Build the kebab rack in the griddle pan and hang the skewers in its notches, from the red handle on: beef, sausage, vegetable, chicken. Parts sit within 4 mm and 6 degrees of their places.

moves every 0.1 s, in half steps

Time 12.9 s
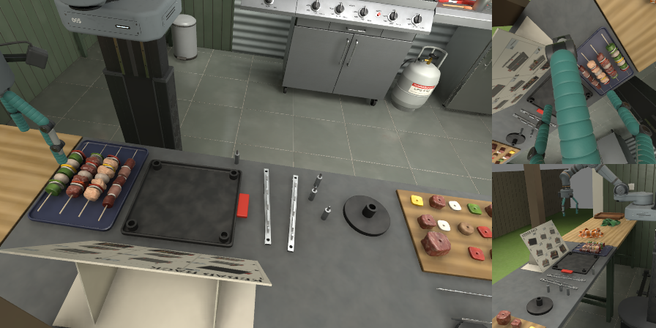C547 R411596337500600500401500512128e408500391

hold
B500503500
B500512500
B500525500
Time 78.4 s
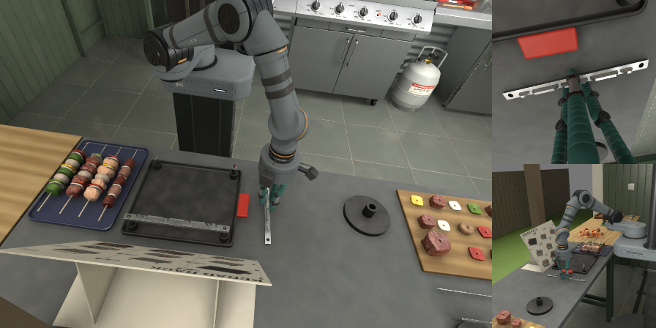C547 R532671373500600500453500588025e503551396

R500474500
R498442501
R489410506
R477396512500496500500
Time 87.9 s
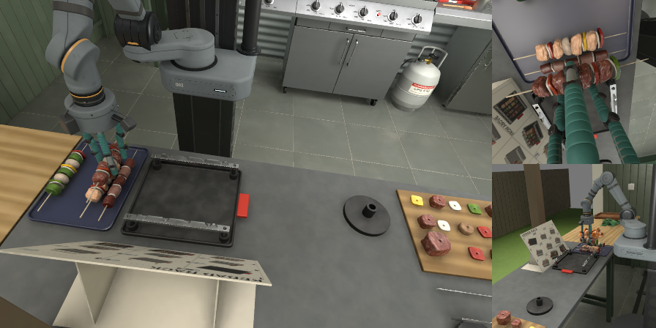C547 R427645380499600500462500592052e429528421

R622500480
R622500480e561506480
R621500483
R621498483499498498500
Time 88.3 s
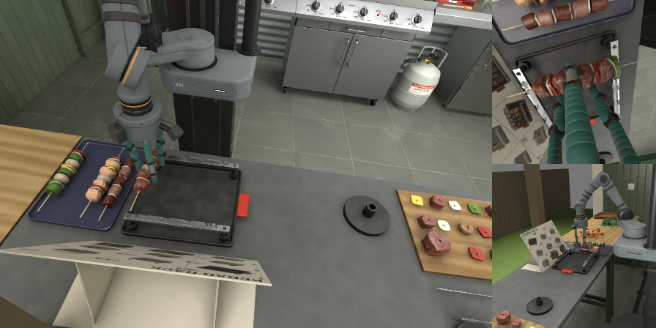C547 R453645376499600500462500592052e443529416

R620500481
R622502480
R620504481499498498500
R613510483
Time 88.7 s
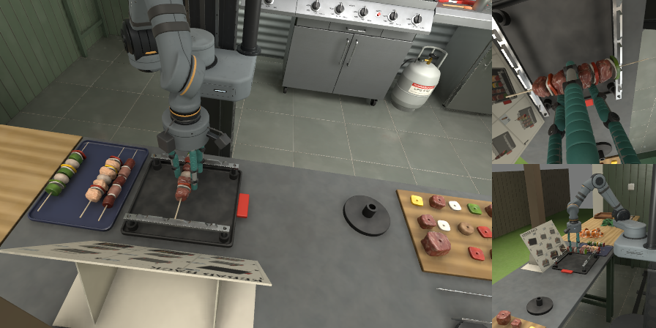C547 R479646372500600500461500592052e459531409

R599518486
R566526490
R535528492
R511518496
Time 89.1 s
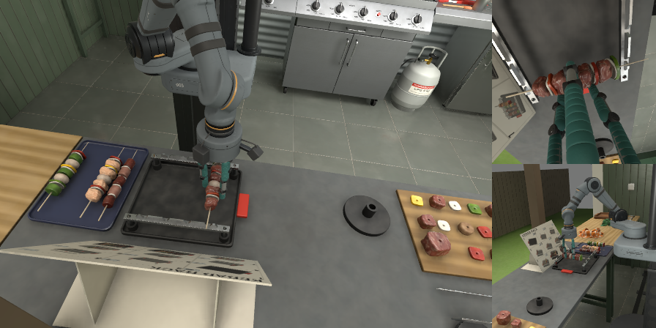C547 R495651370500600500460500592052e470536404

hold
R498498501500500500500
hold
R500500500
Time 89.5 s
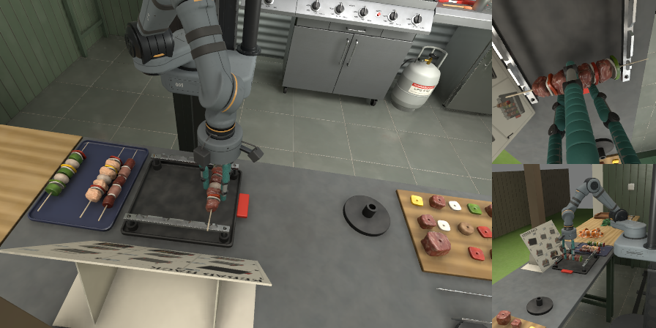C547 R495652369500600500460500592052e470536403

R500502500
R501510502
R501520502502500499500
R501524502
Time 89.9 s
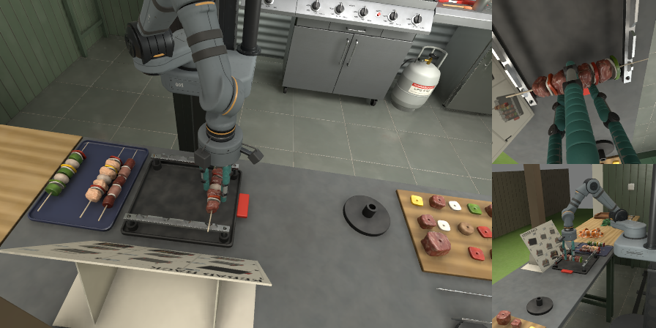C547 R495654370500600501460500592052e471538402

R500520500
hold
R500502500
hold
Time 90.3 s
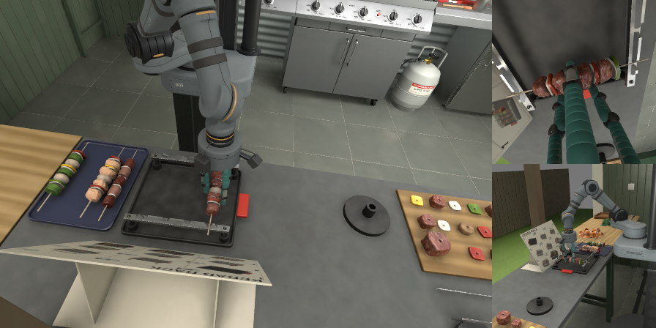C547 R495657370500600501460499592052e472539401

hold
R502500499500500500516
hold
R502500499
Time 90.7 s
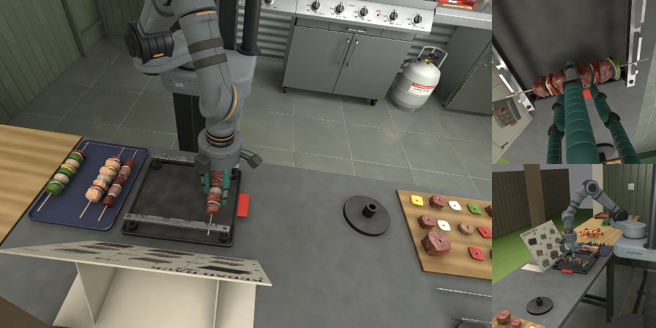C547 R495657370500600501460499592056e472539401

R502496499
R500476500
R496452501
R477444506
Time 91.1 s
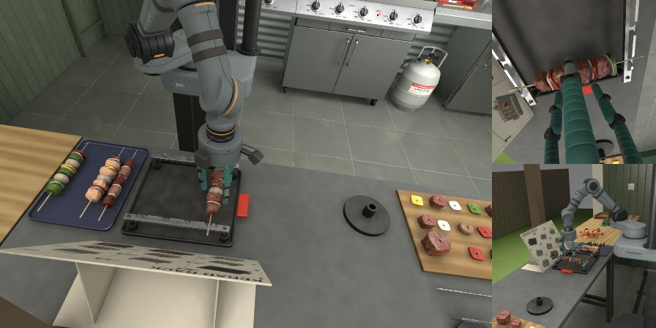C547 R495652370501600501460500592068e470536403

R453450510501500502468
R422468514
R400484517
R382494521
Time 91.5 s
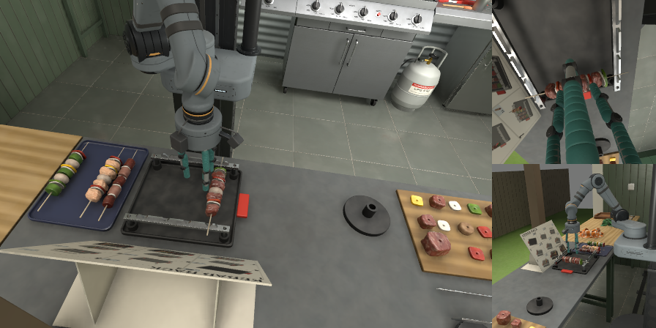C547 R480644372500600501460500592056e459530410

R376498521500502500500
R374500521
R375502523
R375504523e430498530
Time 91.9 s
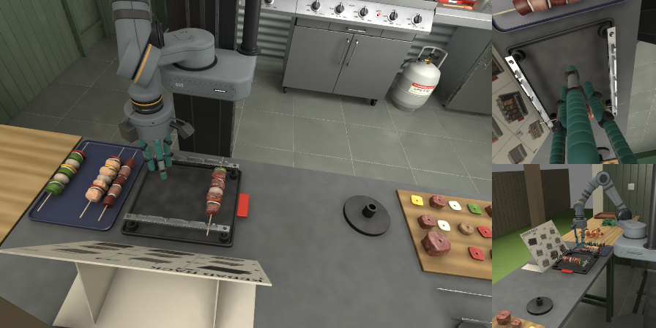C547 R453644377501600500461500592036e443527417

R377510522e432506525
R386524519
R404538515
R440546510
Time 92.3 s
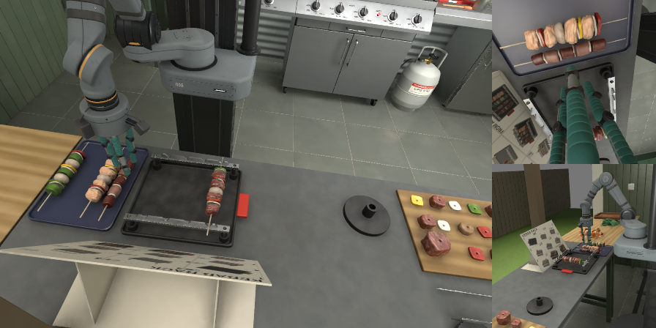C547 R428649381501600500461500592036e429530419

R472542505
R492524503
hold
hold
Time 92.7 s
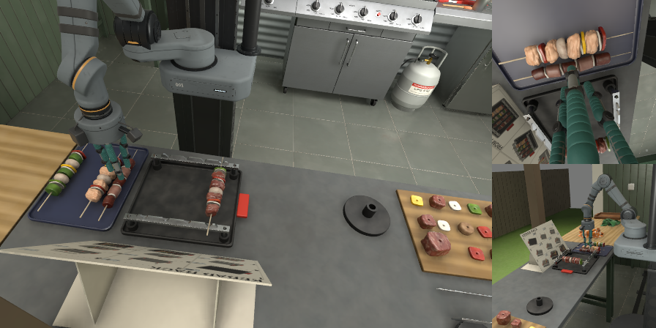C547 R425655382500600501461500592036e427533416

R500500500498500501500
hold
hold
R501518497
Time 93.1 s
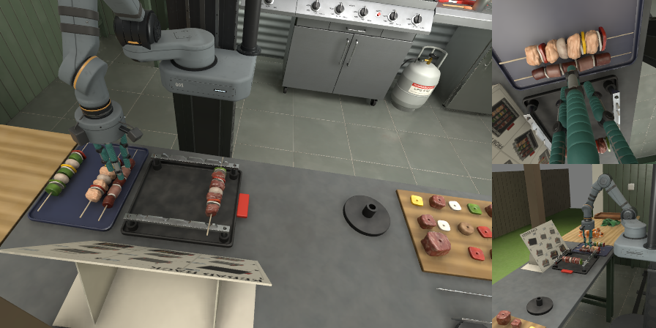C547 R425655382500600500461500592036e427532417

R501534496
R501536496
R499528498500502500512
R498516501
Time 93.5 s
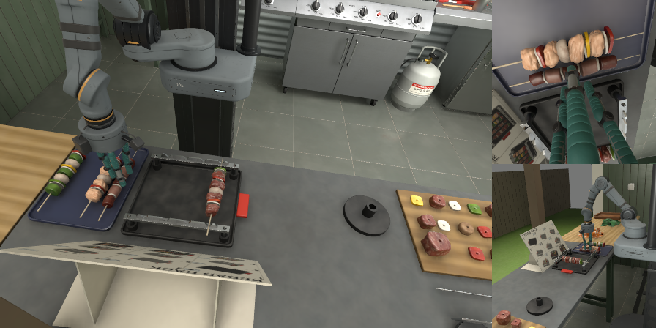C547 R425662382500600500462500592036e427537411

R494508500500500500500
R496506499
R498510501
R500514500
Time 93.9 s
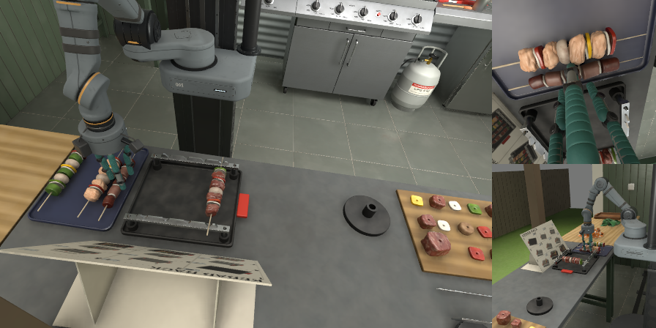C547 R424664382500600500462500592048e426538410

R498518501
R498518501
R500516500
hold
